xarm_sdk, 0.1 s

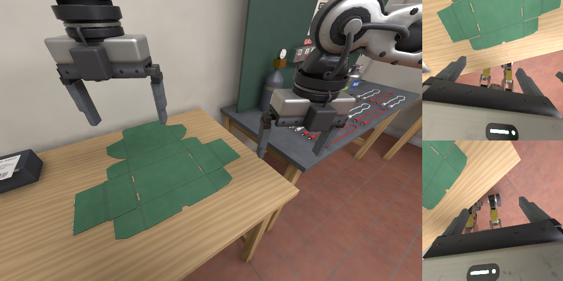R 364 -175 248, 0 0 -100, 0 -100 0, 110. L 382 133 323, 0 0 -100, 0 -100 0, 110. Base. Camera 126 -4 468, 78 -3 -62, -4 -100 0
right.set_servo_cartesian([364.1, -175.2, 247.6, -180.0, 0.1, 0.0])
right.set_gripper_position(850)
left.set_servo_cartesian([381.5, 132.7, 323.3, 179.9, 0.0, 0.0])
left.set_gripper_position(850)
base.move(0.0, 0.0, 0.0)

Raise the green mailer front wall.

right.set_servo_cartesian([363.6, -175.0, 247.8, -180.0, 0.0, 0.0])
left.set_servo_cartesian([381.1, 132.9, 323.6, 179.9, 0.0, 0.0])
base.move(12.2, 0.8, 6.7)
